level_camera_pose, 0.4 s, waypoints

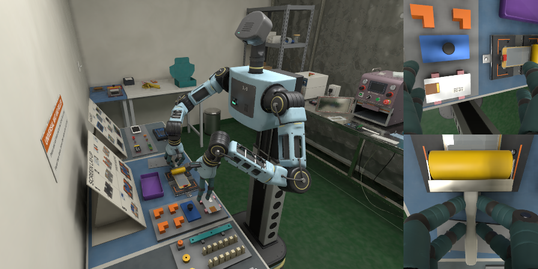R -147 660 984, -7 98 16, -92 0 -40, 6, tips 19 -11 130, 19 12 131, -19 13 131, -19 -13 131. L -21 561 700, -34 91 25, -34 -36 87, 112, tips 19 66 131, 19 -66 131, -19 -66 131, -19 66 131. Base. Camera 708, 0 45 89, 100 1 0
R463665496493598516408500460006t500500500i500500500m500500500r500500500 L495640425466591525466464587112t500500500i500500500m500500500r500500500 B500500500

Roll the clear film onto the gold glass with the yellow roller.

R466668489493598516408500460000t500519490i500470481m500469481r500530482
